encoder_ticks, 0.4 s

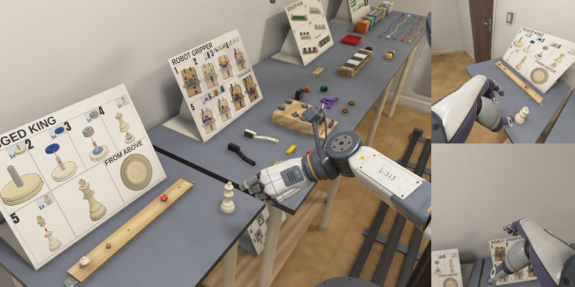R joints 86 44 -78 124 -145 69 -56, 576 -46 491, 39 65 -66, 91 -39 15, 96, tips 15 -12 123, 21 106 124, 4 106 125, -13 107 122, -28 104 102. L joints -42 44 -9 135 -30 -61 138, 354 324 165, 64 -27 -72, -37 -93 1, 32, tips 15 -14 124, 15 -80 126, 6 -44 74, -10 -40 66, -21 -39 60. Torso joints 906. Camera 81 928 719, 44 -69 -57, -83 -56 3
3026,2551,1157,3459,393,2836,1406,96,15,-12,123,21,106,124,4,106,125,-13,107,122,-28,104,102,1569,2548,1945,3588,1708,1352,3615,32,15,-14,124,15,-80,126,6,-44,74,-10,-40,66,-21,-39,60,906

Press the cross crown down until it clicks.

done
